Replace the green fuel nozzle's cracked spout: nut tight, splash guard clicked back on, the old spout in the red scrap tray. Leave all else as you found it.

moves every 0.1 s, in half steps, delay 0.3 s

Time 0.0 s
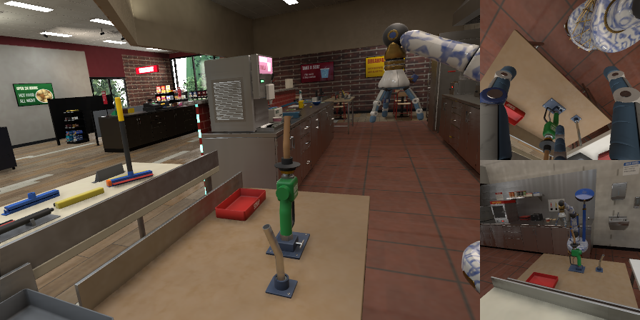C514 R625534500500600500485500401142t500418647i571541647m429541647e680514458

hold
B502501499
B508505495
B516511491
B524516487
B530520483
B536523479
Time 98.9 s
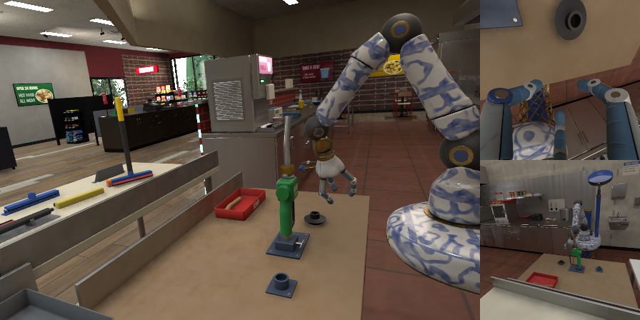C514 R575598493531593517580464548064t500460647i534520647m465520647e603480463

R446542552501500502500e466556542
R464526529
R482510513
hold
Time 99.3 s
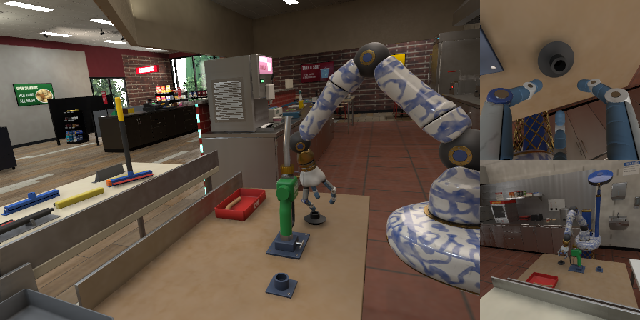C514 R564610510530594517580465548064t500460647i534520647m465520647e594491473

hold
hold
R504514502t500505500i496497500m504497500
R509528506
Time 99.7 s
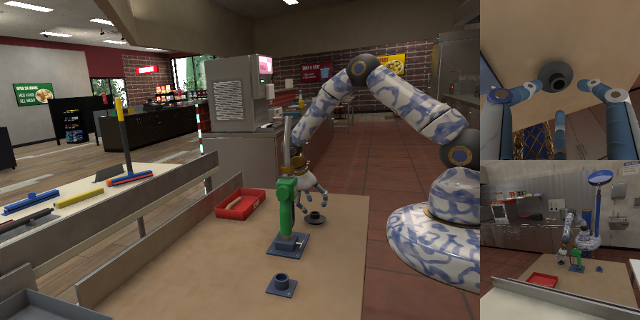C514 R560613514530594517581466548064t500460647i534520647m465520647e592496477

R510534507t500505500i495497500m504498500
R509530506t500505500i495498500m504498500
R505526504t500505500i495498500m504498500
R501520502t500505500i495497500m504498500
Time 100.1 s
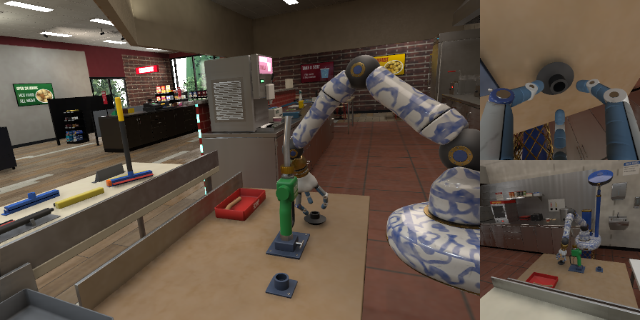C514 R561617514530594517581466548056t500464647i531518647m468518647e590499478

R500514500t500505500i496497500m504498500
R500508500t500505500i496497500m504498500
R500504500t500505500i495497500m504498500
R500504500t500505500i495498500m504498500
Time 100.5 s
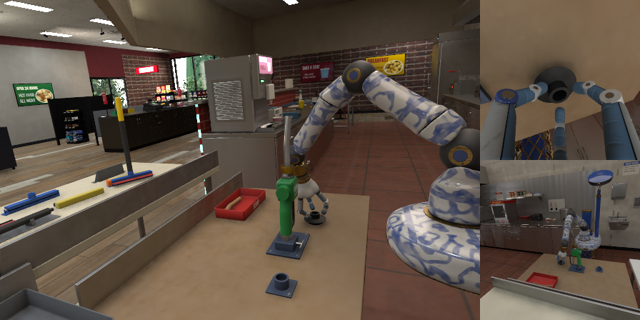C514 R562623515530594517581466548045t500470647i526515647m472516647e589501479

Rt500504500i498499500m504498500
Rt500504500i500500499m500499500
Rt500502499i495496498m504497498
Rt500508497i486491494m512493495
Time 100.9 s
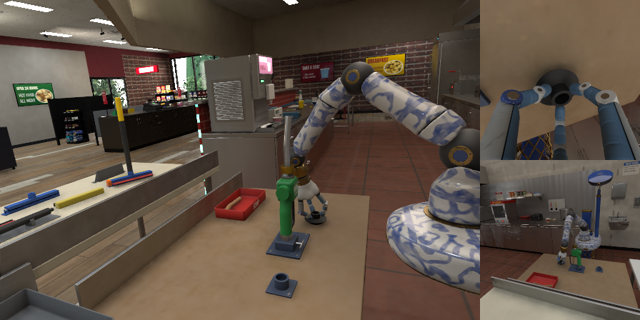C514 R562624515529594517581466548035t500477646i522513647m476514647e589502479

Rt500513493i479487489m520489490
Rt500515493i478488489m521489490
R502496499
R502472499500498503500t500513494
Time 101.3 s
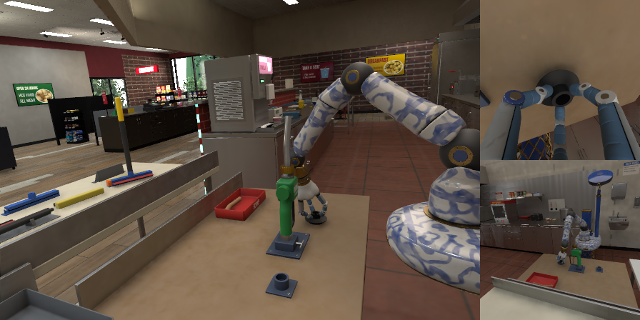C514 R562624515529594517581466548031t500479646i521512646m477513646e589502479

R500440500498496504500
R499404496496490505500e552440479
R497380490493484508500e568428470
R495368486493480510500e570428461
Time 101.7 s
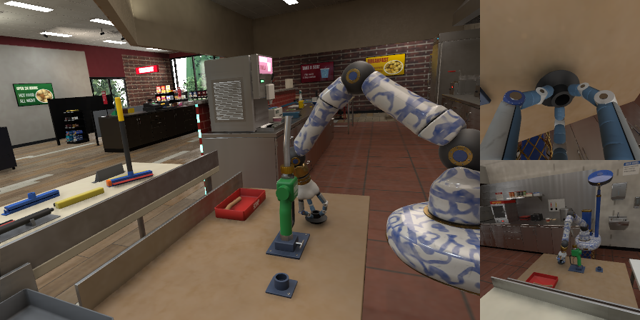C514 R562622515529594517581467549030t500480645i520511646m478512646e590500479

R491368481491480511500e569436455
R490368480490480510500
R489368478489480508500
R485366479489480508500
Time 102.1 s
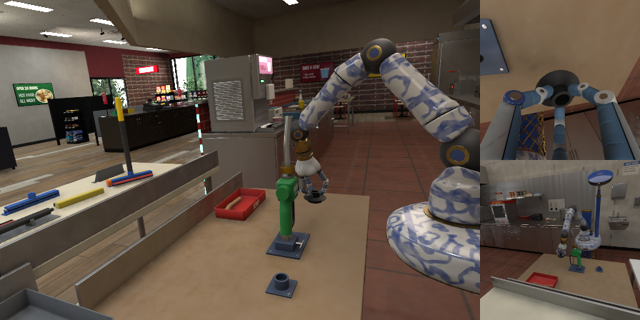C514 R561598513521596517577473558030t500480646i520511646m477512646e603486472

R483368477490480507500
R481370477490480507500i479490489m521491490
R477368475489478508500
R474368474488478507500e512494489
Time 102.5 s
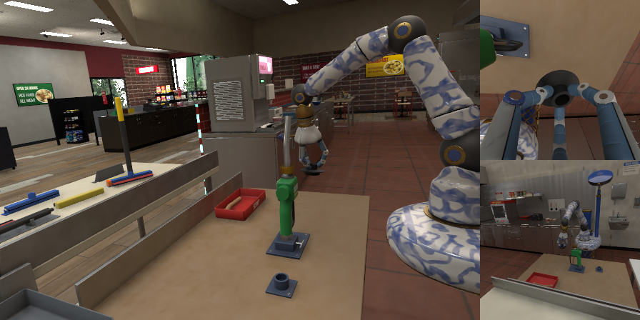C514 R558566508511599512567484572030t500480646i520511646m477512646e616474459

R472370476488480507500e502500503
R471374477488480507500
R471382477489482505500
R476406480491486504500i478491490
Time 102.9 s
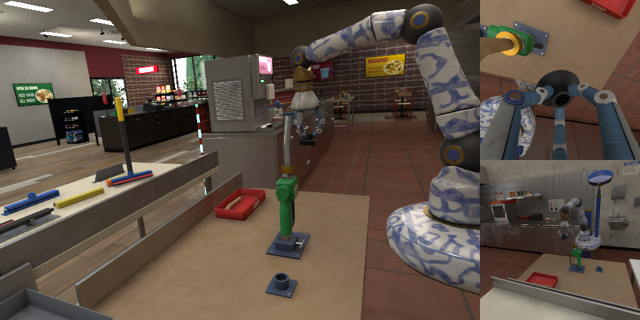C514 R553538502503600506555493583030t500480645i520511646m478512646e619472455

R482434486492490503500
R492466493496494501500
hold
R500498500
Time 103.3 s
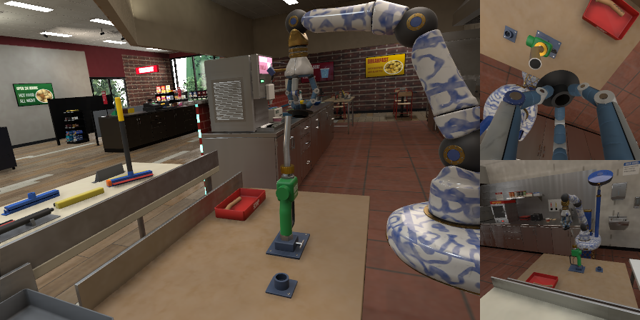C514 R547515497499600499545501589030t500480645i520511646m478512646e615474458

hold
R496500498
R483502487502504499500
R469504478502510499500
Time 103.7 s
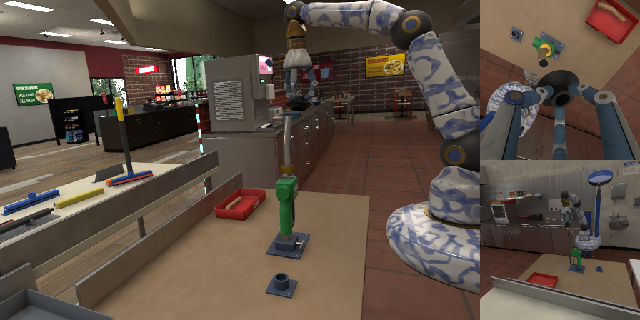C514 R547512496499600498544502590030t500480645i520512647m478512646e614474458

R462506471502512499500
R463506473503510500500i478491489m522492490
R471512477503508500500
R481520484
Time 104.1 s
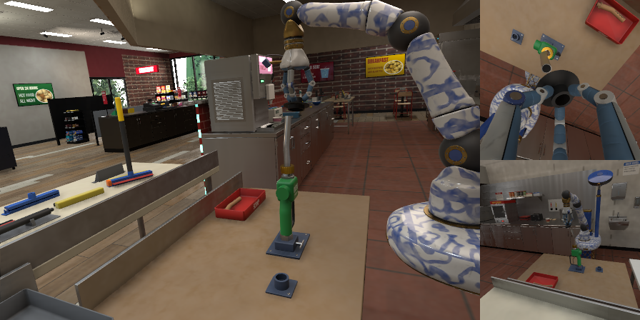C514 R542513493500600499548501588030t500480645i520512647m478512646e610475458

R490524490
R496524491
R497524492
R496522495
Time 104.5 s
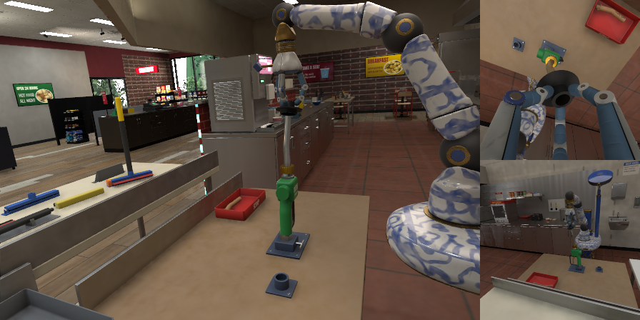C514 R537516489500600500552500586030t500480645i520512646m478513646e608475457

R498514497
hold
hold
hold
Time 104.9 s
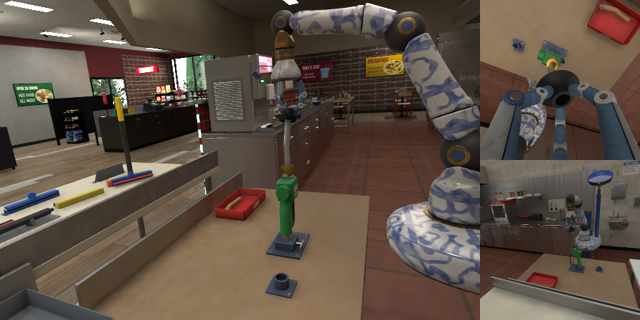C514 R536521488500600500552500586030t500480645i520512646m478513646e609475456

R498522494t500518491i471488483m528487485
R493546488t500519490i469487481m530486483
R490562483503502500500t500519490e506498498
R489568481504502499500
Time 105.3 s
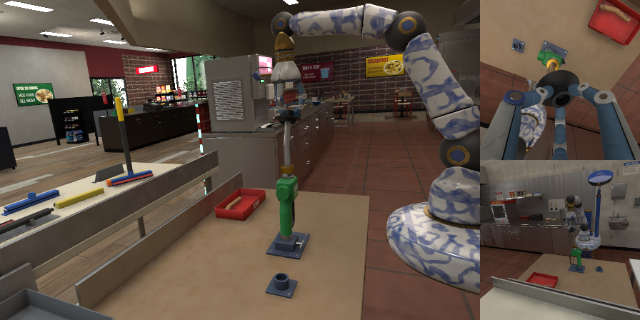C514 R536524487500600500552500586030t500480645i520512646m478513646e610474456

R489570478511500495500
R488568477519500489500
R487564479529500482500
R491560484536500478500
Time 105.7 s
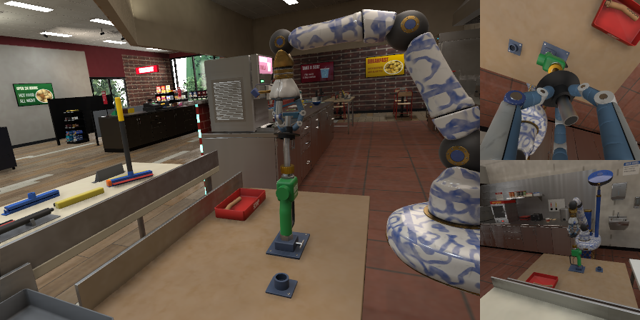C514 R534536484501600503552497585029t500481645i520512646m478513646e610474456

R495556489528498484500
R496552495514498492500
R500540500506500495500
R500530500506500498500
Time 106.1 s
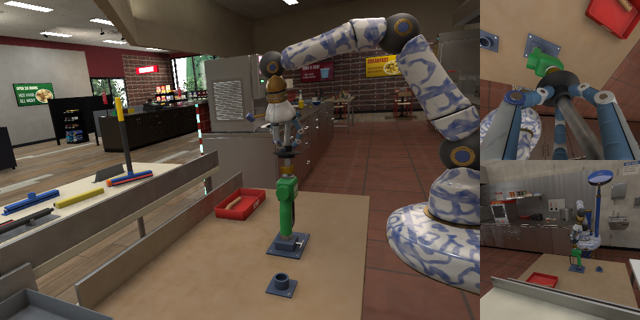C514 R532551480515596525550471582029t500481645i520512646m478513646e602477453

R502522499504500499500
R500520497502500499500i469487481m531486482
R499520498502500499500t500517491m530486483
R500526500
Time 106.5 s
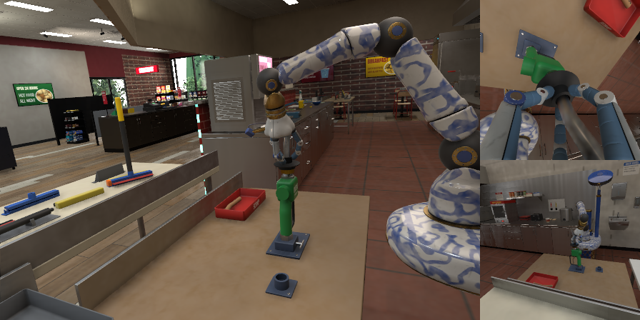C514 R532559480517594530549466580029t500482645i520512646m478513646e599478453

R501532502t500516491i472481481m528481483
R500536503
R501532504
Rt500511496
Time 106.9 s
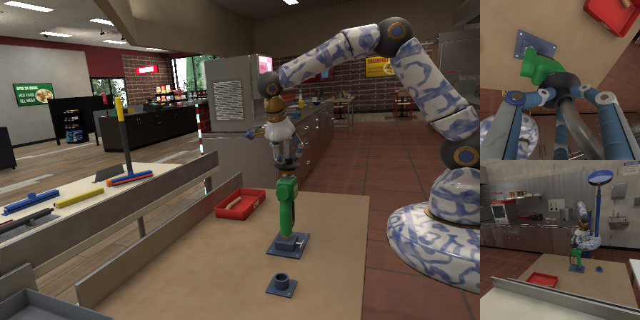C514 R532560479517593531549465580028t500486642i520515646m478516646e598478452

R502526506
Re498506514
hold
hold
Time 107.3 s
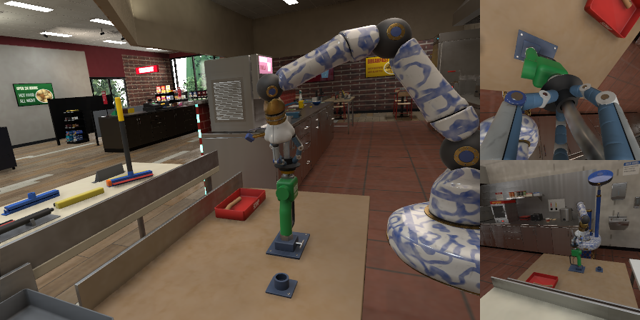C514 R531561479517594531549465580027t500489639i520515646m477516646e598479453

R503516508
R503506508
R503498508
R502492506
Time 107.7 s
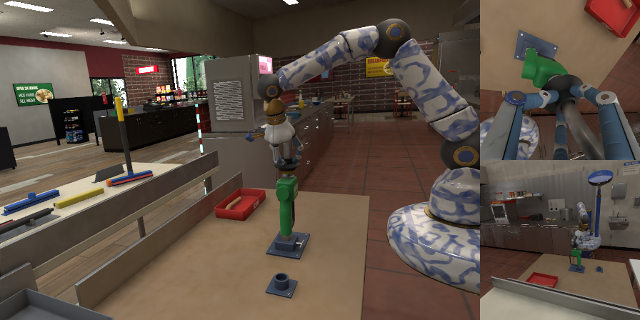C514 R531561479517594531549465580027t500488640i520514646m477515646e598479454

R502492503
R502494503t500514493i472484482m530485483
hold
hold
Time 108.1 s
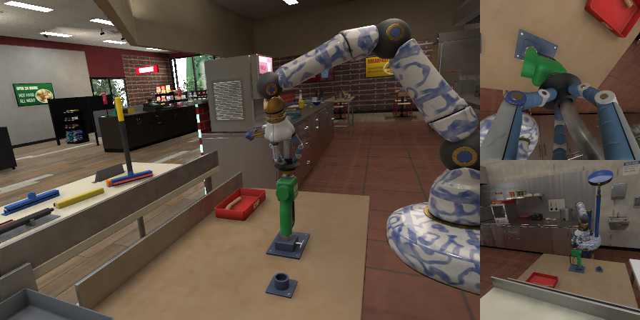C514 R532560480517594530549466580027t500485642i520512646m476512646e599479453

R501492502t500508497i485492493m516492493
R501488502t500499500i500499500m500499500
R498478497i501500500m499500500
R493468488503500498500t500499499i501501499m499501499
R478468464506500495500t500499499i501502499m499502499
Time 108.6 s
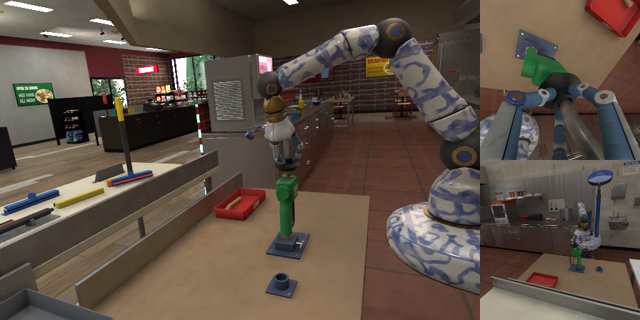C514 R532560480517594530549466580029t500484643i521511647m475512647e599478453

R465474442508500494500t500492502i504503500m497503500
R456478430510500493500t500484503i509506500m492506500
R459478431511500492500t500479503i513508500m488508500
R465482442510500493500t500479502i514508500m487508500
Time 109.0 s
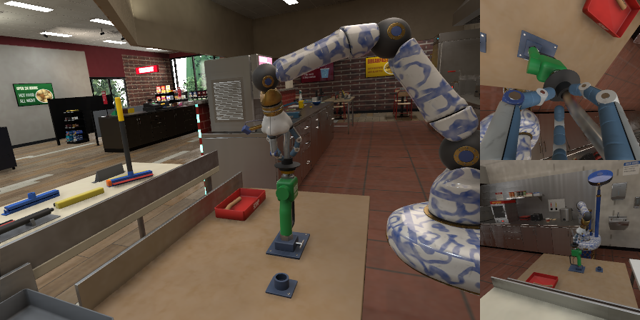C514 R527553472519592533548462579034t500481643i523513646m474514646e595479450

R471486454506500495500m492505500
R486492473503500498500
Rt500497500i503502500
hold
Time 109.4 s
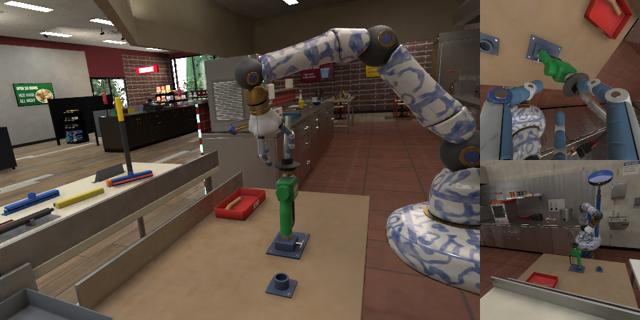C514 R521549461523589539546454576068t500459646i536521646m462522647e587483446

hold
hold
hold
hold
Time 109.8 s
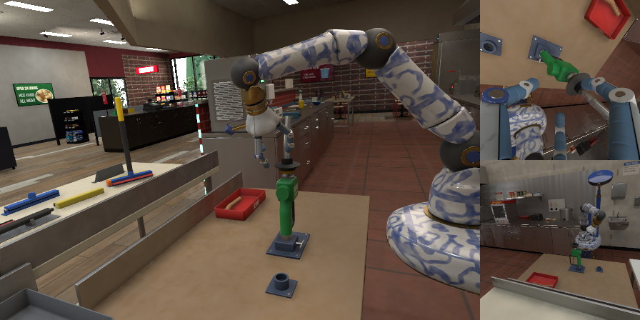C514 R519549459524589540546453576076t500454646i540523646m460523647e585485444

hold
hold
hold
hold
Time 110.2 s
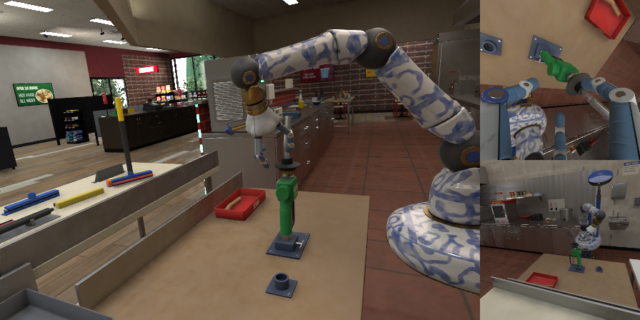C514 R519549459524589540546454576076t500454646i540523646m460523647e585485444

hold
hold
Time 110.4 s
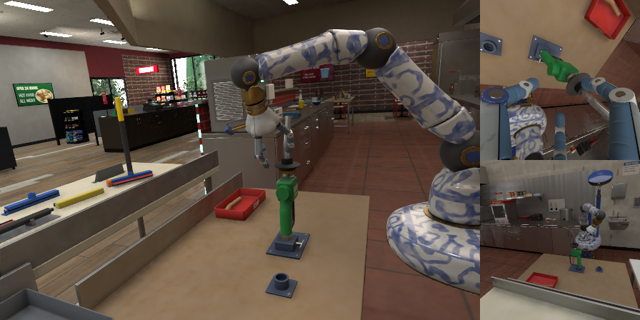C514 R519549459524589540546454576076t500454646i540523646m460523647e585485444

hold
hold
hold
hold
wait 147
done
